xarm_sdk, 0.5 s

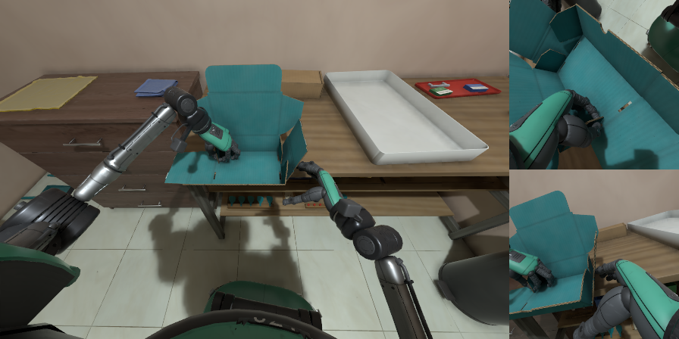R 421 -37 877, 29 80 -53, 96 -20 22, 96, tips 15 -12 123, 21 106 124, 4 106 125, -13 107 122, -28 104 102. L 507 215 851, 17 36 -92, -16 93 34, 22, tips 17 -47 121, 22 -63 123, 5 -104 122, -13 -108 121, -25 -86 109. Base. Head 9 43. Camera 142 13 1267, 62 12 -78, 16 -99 -3
right.set_servo_cartesian([420.6, -37.5, 877.0, 157.3, -55.3, 97.2])
right.set_gripper_position(850)
right.move_thumb(14.9, -11.9, 123.0)
right.move_index(20.9, 106.0, 124.1)
right.move_middle(3.6, 106.4, 125.4)
right.move_ring(-12.5, 107.2, 121.8)
right.move_little(-27.6, 104.1, 102.2)
left.set_servo_cartesian([507.3, 215.3, 851.2, 159.7, 12.3, -174.8])
left.set_gripper_position(192)
left.move_thumb(17.0, -46.7, 120.8)
left.move_index(21.7, -62.8, 122.8)
left.move_middle(5.4, -103.9, 121.7)
left.move_ring(-12.7, -107.5, 120.7)
left.move_little(-25.4, -85.6, 109.3)
base.move(0.0, 0.0, 0.0)
head.move(9.5, 42.8)

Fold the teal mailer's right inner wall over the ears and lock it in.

right.set_servo_cartesian([440.6, -17.4, 887.2, 154.1, -38.4, 93.9])
right.move_thumb(14.9, -12.2, 123.6)
right.move_index(22.3, 106.5, 124.2)
right.move_middle(3.7, 106.6, 125.4)
right.move_ring(-12.6, 106.5, 121.8)
left.set_servo_cartesian([506.2, 220.0, 837.2, 156.7, 10.9, -175.0])
left.set_gripper_position(58)
left.move_thumb(17.7, -56.0, 116.2)
left.move_index(21.7, -58.1, 121.5)
left.move_middle(5.8, -110.2, 123.5)
left.move_ring(-12.6, -106.8, 120.7)
left.move_little(-25.3, -85.4, 109.4)
